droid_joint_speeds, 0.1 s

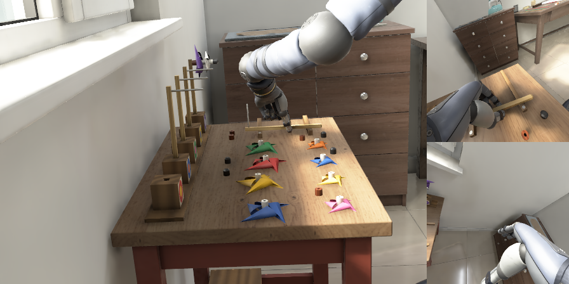R joints 76 49 -50 113 61 -99 50, 545 -226 419, 0 0 -100, 100 0 0, 96, tips 15 -12 123, 21 106 124, 4 106 125, -13 107 122, -28 104 102. L joints 39 34 -58 72 89 -52 -34, 522 126 22, -26 -19 -95, -59 81 0, 0, tips 15 -37 124, 17 -57 126, 6 -43 71, -10 -40 63, -21 -39 57. Torso joints 717. Base. Camera -214 1243 393, 64 -71 -29, -76 -65 -8

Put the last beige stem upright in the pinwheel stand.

[0.00, 0.00, 0.00, 0.00, 0.00, 0.00, 0.00, 0.00, 0.000, 0.000, 0.000, 0.000, 0.000, 0.000, 0.000, 0.000, 0.000, 0.000, 0.000, 0.000, 0.000, 0.000, 0.000, 0.00, 0.00, 0.00, 0.00, 0.00, 0.00, 0.00, 1.00, 0.000, 0.000, 0.000, 0.000, 0.000, 0.000, 0.000, 0.000, 0.000, 0.000, 0.000, 0.000, 0.000, 0.000, 0.000, 0.000, 0.000, 0.000, 0.00]
